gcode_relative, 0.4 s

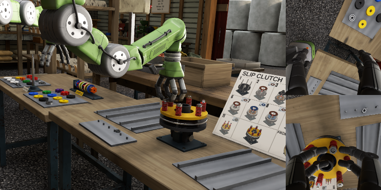R 526 -287 978, 0 -1 -100, 47 88 -1, 24, tips 19 -20 130, 18 20 131, -18 19 130, -18 -19 130. L 622 416 1036, 1 0 -100, 100 9 1, 126, tips 19 74 147, 18 -74 147, -18 -74 146, -18 74 147. Base. Camera -482 -799 1250, 83 52 -22, 54 -84 6

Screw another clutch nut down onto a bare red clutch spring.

T1 G91 G1 X0.0 Y14.5 Z0.4 A0.5 B0.4 C50.0 S24.9
